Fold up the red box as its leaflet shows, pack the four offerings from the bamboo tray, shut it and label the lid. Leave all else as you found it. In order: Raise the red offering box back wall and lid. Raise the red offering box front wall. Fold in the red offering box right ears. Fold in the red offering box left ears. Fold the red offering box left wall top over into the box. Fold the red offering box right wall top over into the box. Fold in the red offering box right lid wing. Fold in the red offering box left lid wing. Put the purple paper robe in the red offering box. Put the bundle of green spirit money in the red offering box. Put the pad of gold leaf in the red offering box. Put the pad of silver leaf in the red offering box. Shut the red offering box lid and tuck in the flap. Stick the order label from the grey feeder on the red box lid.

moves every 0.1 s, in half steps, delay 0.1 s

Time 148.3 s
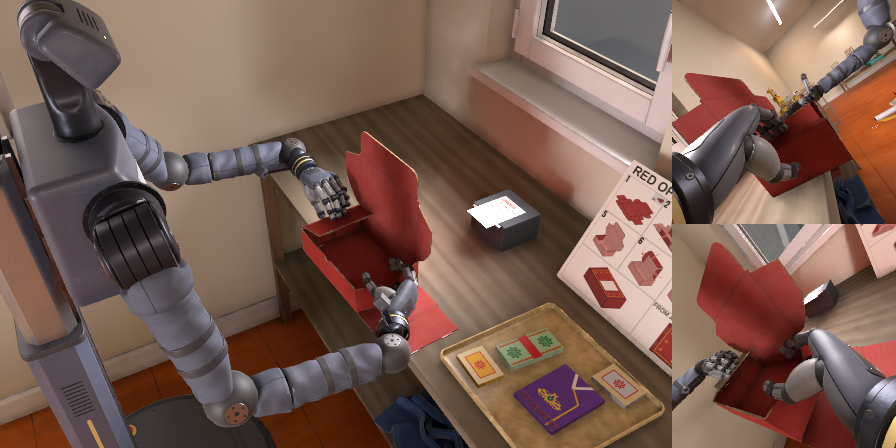C539 R512745507452516586586488550053t526516624i523585625m509583625r490541565l478540558e443735423 L485745558534573441464568563055t515488624i520418625m505418625r488418622l473416609e389722581

Lm499501501
hold
Lm499502500
L504506499504498500500
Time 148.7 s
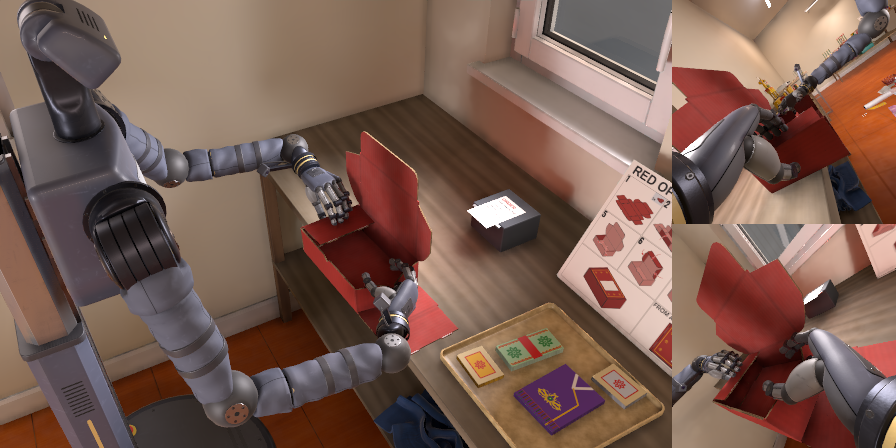C539 R512745507452516586586488550053t526516624i523585625m509583625r490541565l478540558e443735423 L485746557531578446461562568055t515488624i521418625m504418626r488418622l473416609e389721582

L510508494519494503500m500502500
L517510489532490504500e488490520
L517514489542488503500i499501500e487488520
L515518490545488499500t500495500i499500500r500505500l500504500e487492516
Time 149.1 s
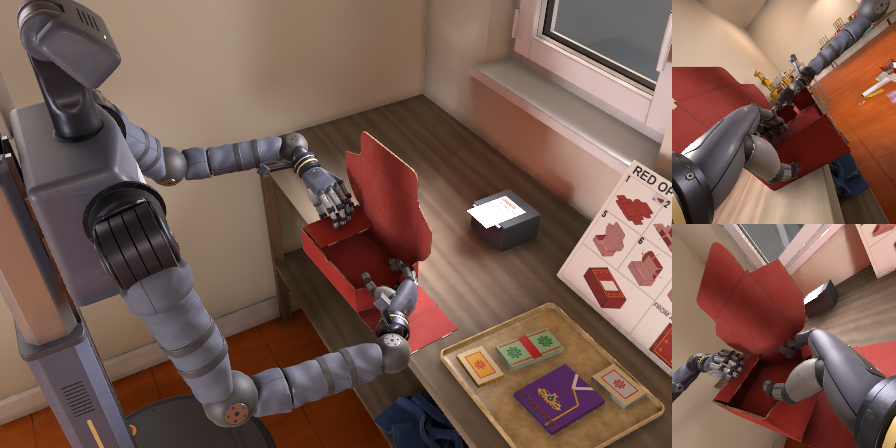C539 R512745507452516586586488550053t526516624i523585625m509583625r490541565l478540558e443735423 L487747556532585458458552574054t515488624i521419625m504419625r488418622l473416609e388720584

L515520494544490497500m501500500
L514520499543492496500t500495500r500505500l500504500
L511516506542492492500t500496500r500505500l500504500
L509514512539494491500t500496500i500501500r500505500l500504500
